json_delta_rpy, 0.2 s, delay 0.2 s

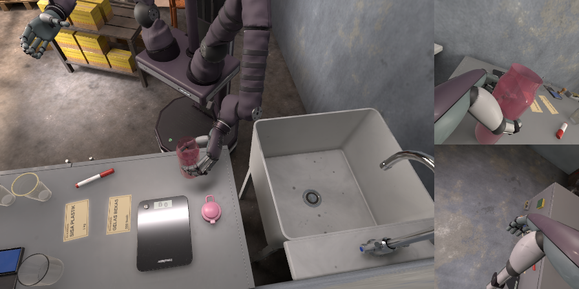R 524 -95 362, 29 95 15, 95 -26 -19, 114, tips 15 -24 137, 21 109 141, 4 109 141, -13 110 136, -28 111 118. L 507 408 107, 71 -55 -45, -61 -79 -1, 55, tips 17 -5 140, 22 -73 141, 4 -77 141, -12 -80 136, -28 -76 121. Camera 755 717 842, -42 -30 -86, -60 80 2

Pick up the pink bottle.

{"right": {"position": {"x": 0.4, "y": 0.1, "z": -0.2}}, "left": {"position": {"x": -2.0, "y": 1.0, "z": 14.6}, "rotation": {"roll": -0.2, "pitch": -0.2, "yaw": 0.0}, "grip": 0.35, "thumb": {"thumb_x": -1.6, "thumb_y": 0.2, "thumb_z": 1.1}}}
